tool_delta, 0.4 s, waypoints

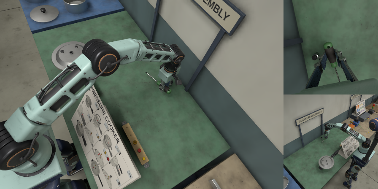R 219 833 538, 7 100 4, -73 7 -67, 32. Base. Camera 1767, 9 86 50, 99 -10 0

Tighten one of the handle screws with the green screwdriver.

R544568454513508424495 B500500500
